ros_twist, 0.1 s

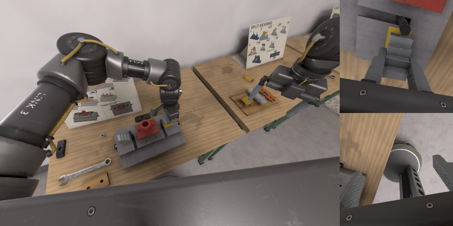R 335 -373 313, 0 0 -100, -64 -77 0, 110. L 456 -46 85, 0 0 -100, 96 29 0, 32. Base. Camera 121 -9 641, 55 -6 -83, -12 -99 0

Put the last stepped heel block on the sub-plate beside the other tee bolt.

right_twist: {linear: {x: 0.000, y: 0.000, z: 0.000}, angular: {x: 0.00, y: 0.00, z: 0.00}}
right_gripper: {position: 0.110}
left_twist: {linear: {x: -0.004, y: -0.001, z: -0.062}, angular: {x: 0.00, y: 0.00, z: 0.00}}
left_gripper: {position: 0.000}
cmd_vel: {linear: {x: 0.000, y: 0.000}, angular: {z: 0.00}}
